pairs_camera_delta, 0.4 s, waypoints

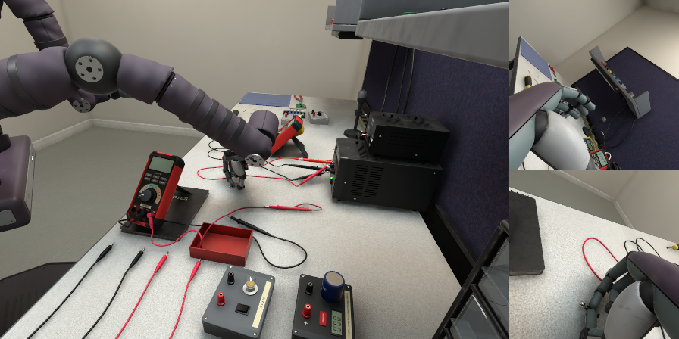R -65 55 847, -3 88 47, -59 -40 70, 0, tips 17 31 121, 18 47 123, 7 36 69, -9 34 60, -22 34 54. L -324 -305 919, 95 6 -31, -30 49 -81, 114, tips 15 24 137, 21 -109 141, 4 -109 141, -13 -110 136, -28 -111 118. Camera 1206, 3 -88 -47

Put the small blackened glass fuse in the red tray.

R: position x=+1 y=-19 z=-17 thumb thumb_x=+0 thumb_y=+3 thumb_z=-1 index index_x=+1 index_y=-4 index_z=-2 middle middle_x=+0 middle_y=+1 middle_z=-1 ring ring_x=+0 ring_y=+1 ring_z=-1 | L: position x=+0 y=+0 z=+0 rotation rx=+0.0 ry=+0.0 rz=-0.1
